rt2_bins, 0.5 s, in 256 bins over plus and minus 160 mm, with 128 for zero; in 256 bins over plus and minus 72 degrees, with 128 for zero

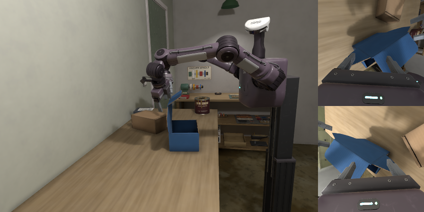R 596 -20 280, -11 50 -86, 37 -78 -50, 95. L 606 214 278, -15 -49 -86, -45 -74 50, 94. Base. Camera 544 1281 519, 8 -97 -23, -100 -7 -5

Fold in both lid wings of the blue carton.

0 127 128 128 128 128 128 35 127 127 128 128 128 128 36 128 128 128
